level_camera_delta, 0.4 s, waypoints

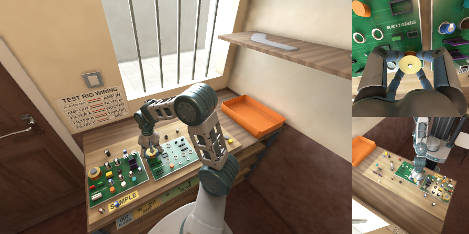R -136 658 469, -1 100 1, -89 -1 46, 48, tips 0 -34 156, 34 0 157, 0 33 157, -34 0 157. Base. Camera 716, 0 65 76, 100 0 0

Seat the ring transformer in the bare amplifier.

R501508500500500500485t500516494i474500488m500473487r526500488
